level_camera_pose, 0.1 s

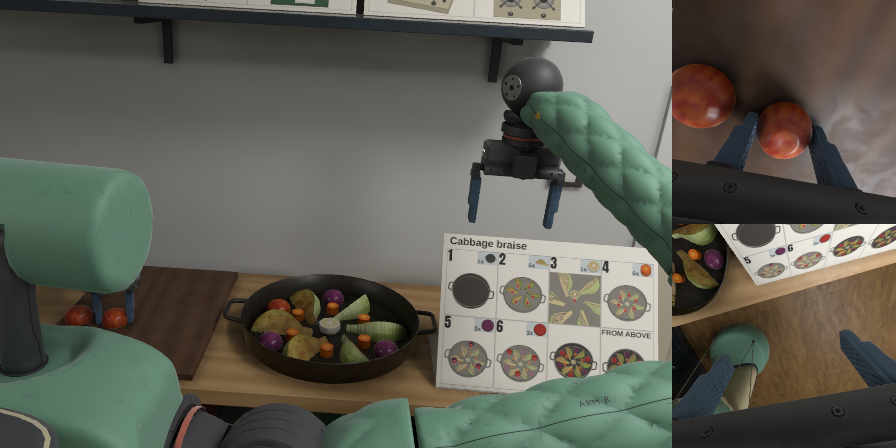R 300 326 915, 0 100 0, 100 0 -9, 110. L -440 674 1133, 0 100 0, 99 0 15, 52. Camera 705, 2 36 93, 100 -5 0
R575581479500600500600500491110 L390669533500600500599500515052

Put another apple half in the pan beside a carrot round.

L391664533500600500599500515046
